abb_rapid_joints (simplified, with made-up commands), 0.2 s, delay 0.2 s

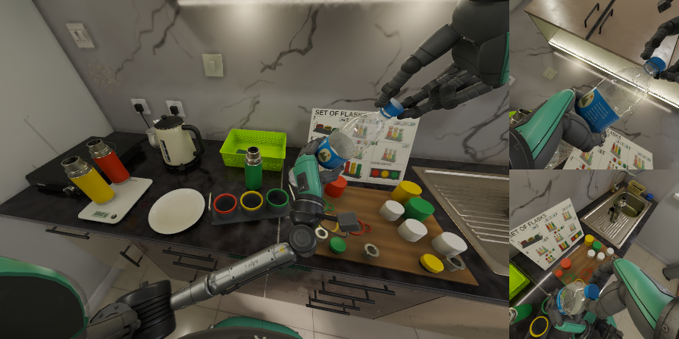R joints 144 48 -106 112 107 -103 141, 407 -163 445, 21 39 -90, 24 -91 -34, 30, tips 15 24 124, 23 68 125, 6 69 125, -10 43 56, -22 42 51. L joints 18 6 -59 110 -81 -52 139, 461 -116 302, 77 -64 0, -53 -64 -56, 38, tips 19 -21 123, 20 -78 124, 3 -70 128, -12 -73 121, -28 -77 109. Torso joints 348. Base. Head 10 40. Camera 99 14 552, 73 13 -67, 17 -99 -1
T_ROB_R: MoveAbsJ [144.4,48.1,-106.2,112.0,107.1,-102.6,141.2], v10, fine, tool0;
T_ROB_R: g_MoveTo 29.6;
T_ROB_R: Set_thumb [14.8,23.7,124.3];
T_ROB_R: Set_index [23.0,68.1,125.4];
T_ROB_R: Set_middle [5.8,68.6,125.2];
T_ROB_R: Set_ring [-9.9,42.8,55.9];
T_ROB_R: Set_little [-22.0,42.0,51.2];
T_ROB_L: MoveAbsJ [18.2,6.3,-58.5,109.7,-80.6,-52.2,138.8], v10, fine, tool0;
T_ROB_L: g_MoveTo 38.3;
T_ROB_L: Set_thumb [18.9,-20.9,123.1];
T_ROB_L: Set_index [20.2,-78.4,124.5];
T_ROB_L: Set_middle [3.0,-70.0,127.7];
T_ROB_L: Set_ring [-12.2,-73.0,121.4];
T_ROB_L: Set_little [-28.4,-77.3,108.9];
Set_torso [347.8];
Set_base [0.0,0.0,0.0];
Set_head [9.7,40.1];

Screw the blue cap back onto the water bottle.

T_ROB_R: MoveAbsJ [143.8,63.1,-103.0,127.1,91.1,-86.4,107.9], v400, fine, tool0;
T_ROB_R: g_MoveTo 38.7;
T_ROB_R: Set_thumb [14.8,19.9,124.3];
T_ROB_R: Set_index [24.0,73.1,125.4];
T_ROB_R: Set_middle [5.8,73.3,125.2];
T_ROB_R: Set_ring [-9.8,40.9,63.7];
T_ROB_R: Set_little [-21.5,40.4,55.3];
T_ROB_L: MoveAbsJ [18.2,6.4,-58.5,109.7,-80.6,-52.2,138.9], v10, fine, tool0;
T_ROB_L: g_MoveTo 23.3;
T_ROB_L: Set_thumb [19.8,-63.6,107.0];
T_ROB_L: Set_index [20.3,-61.5,122.3];
T_ROB_L: Set_middle [4.8,-48.6,118.9];
T_ROB_L: Set_ring [-12.3,-68.1,120.3];
T_ROB_L: Set_little [-27.8,-74.7,109.0];
Set_base [0.0,0.1,0.0];
